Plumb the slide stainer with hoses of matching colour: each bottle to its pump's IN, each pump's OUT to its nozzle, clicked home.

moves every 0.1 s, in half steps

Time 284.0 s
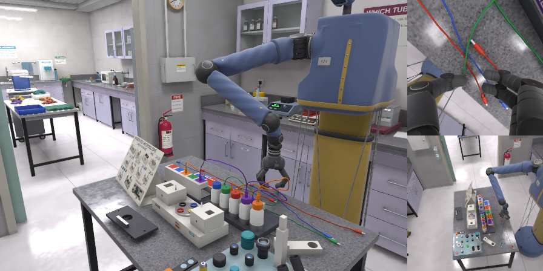C515 R586656575500600500401500511029t500474659i515525660m485524660e507515622

R538498513500510500500
R535496511500510500500
R525496508500508500500
R513498505
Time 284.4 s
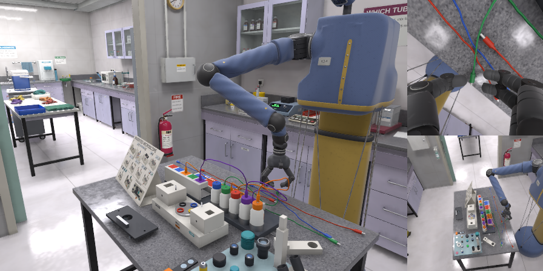C515 R593656578500600500402500518029t500474659i515525660m485524660e508518620

hold
hold
hold
R503508499500492500500
R505518498500484500500
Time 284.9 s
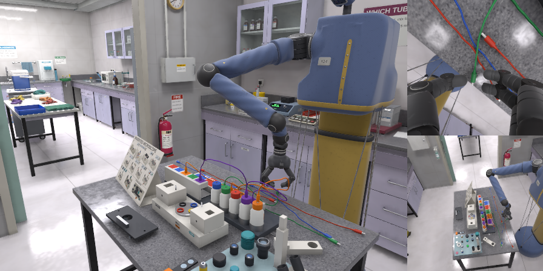C515 R593657578500600500401500516029t500474659i515525660m485524660e509519620

R505526498500480500500
R504530497500480500500
R503532499499486502500e506514496
R502530501
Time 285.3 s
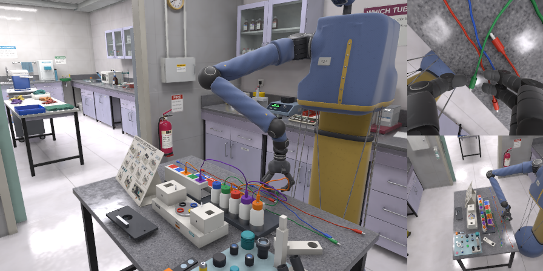C515 R593664577500600500400500503029t500474659i515525660m485524660e510522618

R504524500
R504518502
R502510501
Ri500500502
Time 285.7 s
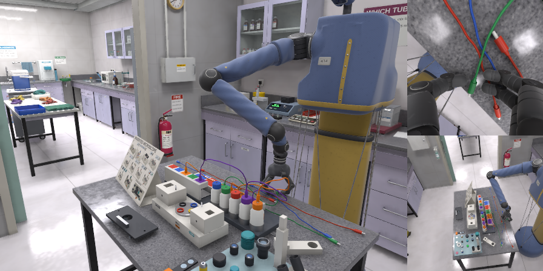C515 R593668577499600500400499503028t500474659i515524658m485524660e511524618

hold
Ri500501504m500501501
R504504500t500501500
hold
R504502500t500505500i500503504m500497501
Rt500505500i500502502m500495500
hold
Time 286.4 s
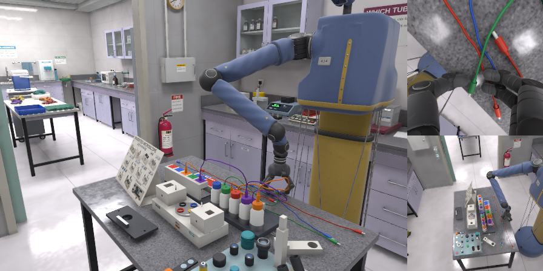C515 R593668577499600499400499503024t500477659i515524658m485522660e511524618

Rt500503500m500494500
Rt500503500m500495500
Rm500495500
Rt500503500m500494500
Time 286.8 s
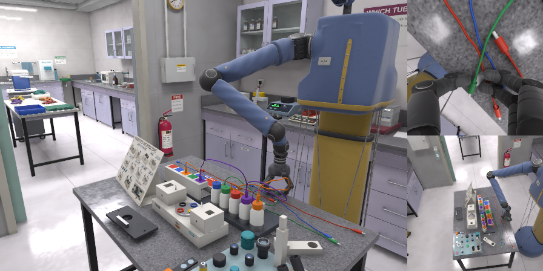C515 R594668577499600500400499503018t500481659i515525658m485517660e511524618

Rt500503500i500502502m500495500
Rt500503500m500495500
Rt500503500m500494500
Rt500500499i500501502m500498499
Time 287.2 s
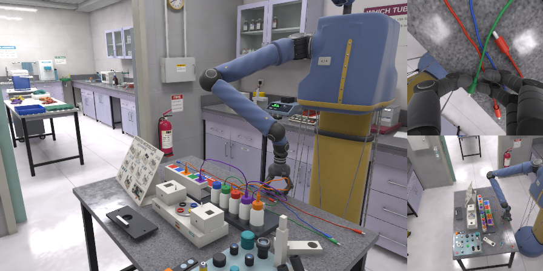C515 R594668577499600500400499503013t500483659i515525658m485512661e511524618

Rt500503497i500498501m500496498
Rt500506496i500495500m500494496
hold
hold
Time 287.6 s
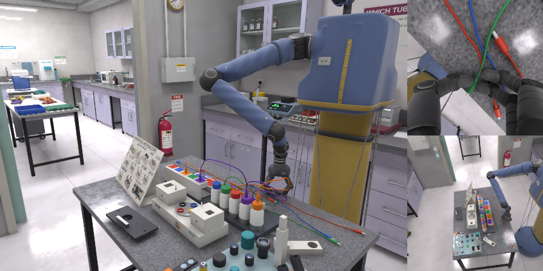C515 R593668577499600500400499503010t500485657i515522657m485511660e511525618

R504498500t500505497
R504492500i500498501
R503484499m500494497
R503478499t500505497i500498500m500493497
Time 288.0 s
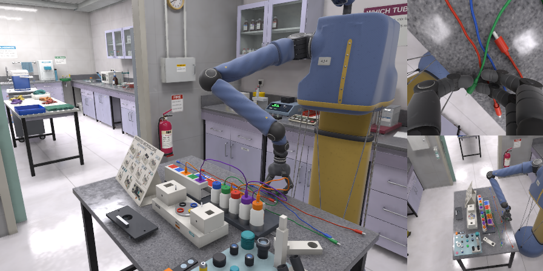C515 R594667577500600500400500503008t500485657i515520658m485511660e511524618

R502476501
R502476501
R504480502
R504486500
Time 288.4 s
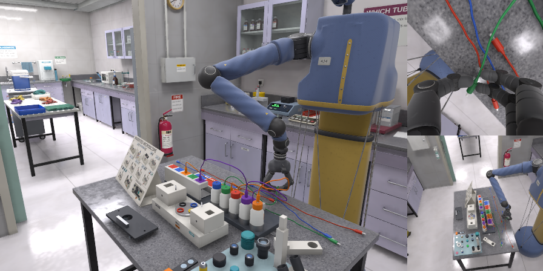C515 R594662577500600500400500503008t500485657i515519658m485511660e510521618

R503492499
hold
hold
R504490497500520500500
